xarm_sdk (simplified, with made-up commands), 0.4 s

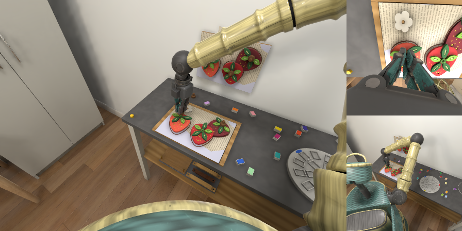R 668 -124 94, 0 -1 -100, -82 -57 0, 6. Base. Head -8 46. Camera 130 -12 613, 69 -10 -72, -14 -99 0
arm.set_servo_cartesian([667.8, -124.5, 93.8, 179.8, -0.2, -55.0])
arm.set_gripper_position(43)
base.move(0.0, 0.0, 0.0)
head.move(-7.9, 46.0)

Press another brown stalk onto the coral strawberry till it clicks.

arm.set_servo_cartesian([667.5, -124.3, 90.8, 179.6, -0.2, -55.0])
arm.set_gripper_position(0)
base.move(-0.1, 0.0, 0.0)
